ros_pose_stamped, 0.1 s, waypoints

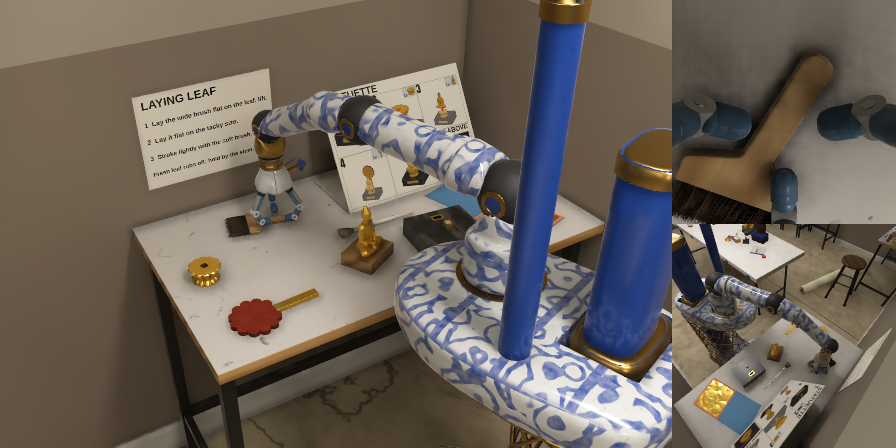R 702 -32 812, 0 -1 -100, -84 54 0, 44, tips 0 -30 132, 26 15 132, -26 15 132. Base. Camera -441 933 1763, 58 -60 -55, -73 -69 -3
pose: {position: {x: 0.7024, y: -0.0321, z: 0.8121}, orientation: {x: 0.481, y: -0.877, z: 0.005, w: 0.003}}
gripper: {position: 0.0437}
thumb: {thumb_x: 0.0000, thumb_y: -0.0299, thumb_z: 0.1324}
index: {index_x: 0.0257, index_y: 0.0151, index_z: 0.1324}
middle: {middle_x: -0.0258, middle_y: 0.0150, middle_z: 0.1324}
base: {forward: 0.0000, left: 0.0000, turn_left: 0.000}

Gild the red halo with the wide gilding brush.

pose: {position: {x: 0.7034, y: -0.0323, z: 0.7998}, orientation: {x: 0.481, y: -0.877, z: 0.006, w: 0.001}}
gripper: {position: 0.0279}
thumb: {thumb_x: 0.0000, thumb_y: -0.0241, thumb_z: 0.1304}
index: {index_x: 0.0201, index_y: 0.0116, index_z: 0.1299}
middle: {middle_x: -0.0197, middle_y: 0.0115, middle_z: 0.1299}
base: {forward: 0.0005, left: -0.0002, turn_left: 0.000}
